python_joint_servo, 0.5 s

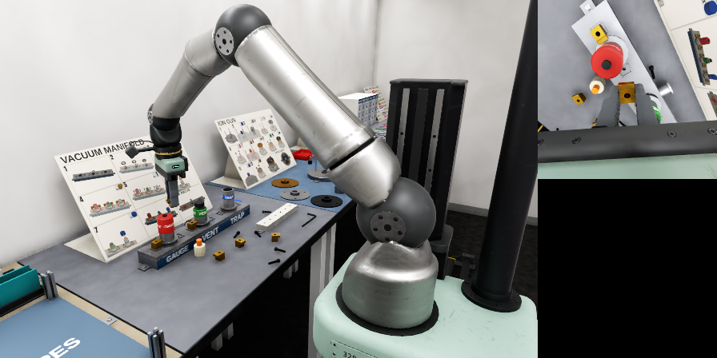R joints 87 40 -17 85 13 57 -80, -42 -581 141, 0 0 -100, -45 -89 0, 17. Torso joints 513. Base. Camera 582 109 494, -81 -50 -31, -53 85 -1
arm.servo_j([1.512, 0.701, -0.300, 1.484, 0.225, 0.996, -1.401])
arm.gripper.move(0.017)
torso.move(0.513)
base.move(0.000, 0.000, 0.000)

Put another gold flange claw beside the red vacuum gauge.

arm.servo_j([1.599, 0.772, -0.175, 1.546, 0.157, 0.842, -1.825])
arm.gripper.move(0.000)
